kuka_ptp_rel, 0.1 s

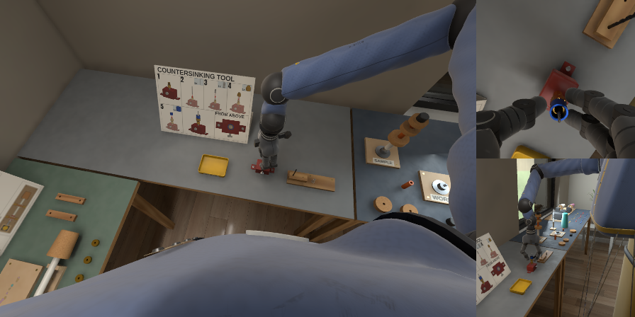R joints 82 35 -118 120 -64 -22 -18, 534 -146 94, 0 0 -100, -99 -17 0, 22, tips 0 -23 177, 15 21 178, -15 22 178. Torso joints 919. Camera 121 -11 915, 46 -3 -89, -7 -100 0

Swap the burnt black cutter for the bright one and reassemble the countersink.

PTP_REL {A1 -0.81, A2 0.35, A3 1.17, A4 -0.11, A5 -0.92, A6 -0.18, A7 10.50}
GRIP(21.8)
